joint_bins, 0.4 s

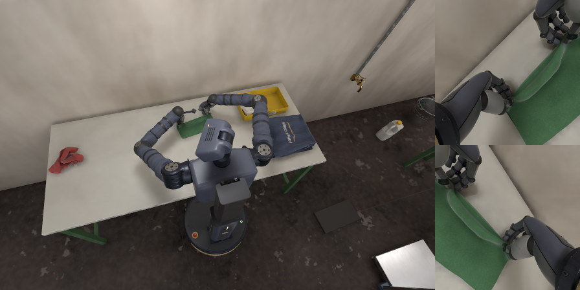R joints 94 22 -116 78 82 -45 39, 623 -75 840, -18 -8 -98, 89 40 -20, 4, tips 14 41 123, 21 59 125, 4 60 125, -13 55 122, -27 57 109. L joints 62 30 -69 91 45 -80 52, 590 109 840, -19 1 -98, -98 7 19, 2, tips 17 -42 122, 21 -59 125, 4 -59 124, -13 -55 122, -28 -57 109. Torso joints 661. Base. Camera -368 184 2170, 47 -18 -87, -28 -96 5

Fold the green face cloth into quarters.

124 121 125 113 138 130 118 0 128 128 128 128 128 128 128 128 128 128 128 128 128 128 128 130 124 124 115 132 135 123 0 128 128 128 128 128 128 128 128 128 128 128 128 128 128 128 129 128 128 128
